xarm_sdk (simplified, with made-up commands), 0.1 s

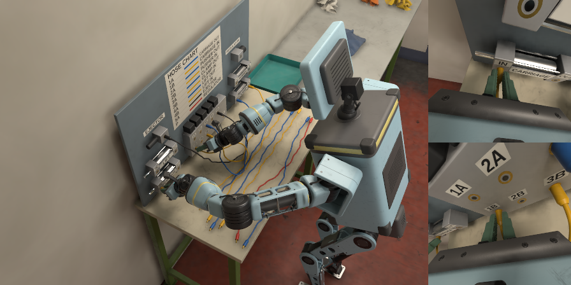R 685 135 82, 76 25 -60, 0 -92 -38, 12. L 684 415 85, 76 0 -65, 0 -100 0, 12. Base. Camera -133 1167 1489, 40 -56 -72, -85 -53 -6
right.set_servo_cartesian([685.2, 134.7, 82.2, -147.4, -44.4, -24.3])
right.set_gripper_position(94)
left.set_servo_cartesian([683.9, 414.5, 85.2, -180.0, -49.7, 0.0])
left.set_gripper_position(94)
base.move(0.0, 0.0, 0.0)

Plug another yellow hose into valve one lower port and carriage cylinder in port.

right.set_servo_cartesian([685.8, 134.7, 81.3, -147.4, -44.4, -24.4])
right.set_gripper_position(4)
left.set_servo_cartesian([684.9, 415.1, 85.2, -180.0, -49.9, -0.1])
left.set_gripper_position(1)
base.move(-0.1, 0.0, 0.0)
